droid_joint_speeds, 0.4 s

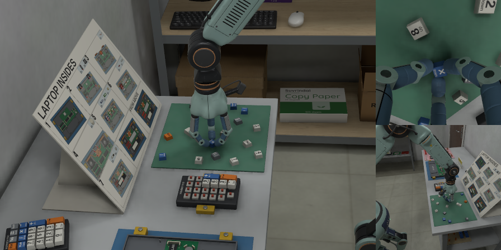R joints -5 37 99 -1 37 -89, 501 47 25, -1 0 -100, -9 100 0, 15, tips 0 -16 147, 14 8 147, -14 8 146. Torso joints 290. Base. Camera 338 1250 960, 14 -80 -59, -99 -12 -8

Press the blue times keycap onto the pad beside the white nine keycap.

[0.00, -0.03, 0.00, 0.00, 0.03, 0.00, 1.00, 0.000, 0.000, 0.000, 0.000, 0.000, 0.000, 0.000, 0.000, 0.000, 0.000, 0.000, 0.000, 0.000]
